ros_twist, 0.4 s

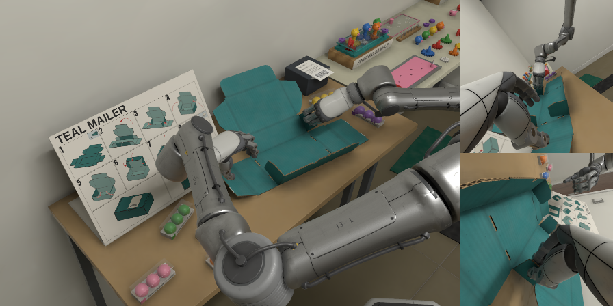R 634 -89 59, 67 -3 -74, 7 100 3, 0, tips 17 42 133, 22 56 135, 6 56 135, -11 55 131. L 570 269 142, 4 -43 -90, -8 90 -44, 61, tips 12 -13 134, 24 -89 136, 6 -90 136, -11 -90 131. Base. Camera -4 819 916, 55 -49 -68, -66 -75 0

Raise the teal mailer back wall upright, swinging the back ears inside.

right_twist: {linear: {x: -0.044, y: 0.006, z: -0.016}, angular: {x: -0.06, y: -0.10, z: 0.04}}
right_gripper: {position: 0.000}
right_thumb: {thumb_x: 0.000, thumb_y: 0.000, thumb_z: 0.000}
right_index: {index_x: -0.001, index_y: -0.003, index_z: -0.001}
right_middle: {middle_x: 0.000, middle_y: 0.000, middle_z: 0.000}
right_ring: {ring_x: 0.000, ring_y: 0.000, ring_z: 0.000}
left_twist: {linear: {x: -0.001, y: 0.000, z: 0.001}, angular: {x: 0.00, y: 0.00, z: 0.00}}
left_gripper: {position: 0.061}
left_thumb: {thumb_x: 0.000, thumb_y: 0.000, thumb_z: 0.000}
left_index: {index_x: 0.000, index_y: 0.000, index_z: 0.000}
left_middle: {middle_x: 0.000, middle_y: 0.000, middle_z: 0.000}
left_ring: {ring_x: 0.000, ring_y: 0.000, ring_z: 0.000}
cmd_vel: {linear: {x: 0.000, y: 0.000}, angular: {z: 0.000}}
